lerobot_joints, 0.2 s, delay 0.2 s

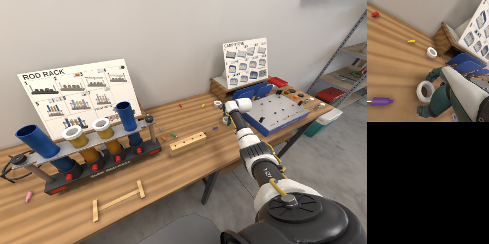R joints 35 39 53 26 -56 10, 536 -619 28, 0 1 -100, 86 -51 0, 72, tips 15 3 124, 24 90 126, 6 91 125, -10 41 66, -21 39 59. Torso joints 344. Base. Head -28 42. Camera 84 -45 649, 63 -35 -70, -47 -88 1
{"j1.pos": 35.3, "j2.pos": 38.9, "j3.pos": 52.5, "j4.pos": 25.9, "j5.pos": -55.5, "j6.pos": 9.8, "grip.pos": 75, "thumb_x.pos": 14.7, "thumb_y.pos": 3.1, "thumb_z.pos": 123.9, "index_x.pos": 23.8, "index_y.pos": 90.5, "index_z.pos": 125.6, "middle_x.pos": 6.2, "middle_y.pos": 90.6, "middle_z.pos": 125.2, "ring_x.pos": -10.1, "ring_y.pos": 40.7, "ring_z.pos": 65.7, "little_x.pos": -21.1, "little_y.pos": 39.4, "little_z.pos": 59.4, "t1.pos": 343.9, "forward.pos": 0.0, "left.pos": 0.0, "turn_left.pos": 0.0, "pan.pos": -27.9, "tilt.pos": 42.0}

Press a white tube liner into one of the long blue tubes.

{"j1.pos": 35.8, "j2.pos": 38.7, "j3.pos": 51.8, "j4.pos": 25.8, "j5.pos": -55.3, "j6.pos": 9.5, "grip.pos": 74, "thumb_x.pos": 14.6, "thumb_y.pos": 6.6, "thumb_z.pos": 123.9, "index_x.pos": 23.9, "index_y.pos": 88.5, "index_z.pos": 125.6, "middle_x.pos": 6.2, "middle_y.pos": 88.0, "middle_z.pos": 125.2, "ring_x.pos": -10.1, "ring_y.pos": 40.7, "ring_z.pos": 64.8, "little_x.pos": -20.8, "little_y.pos": 39.5, "little_z.pos": 59.5, "t1.pos": 343.9, "forward.pos": 0.0, "left.pos": -0.1, "turn_left.pos": 0.0, "pan.pos": -27.9, "tilt.pos": 42.0}
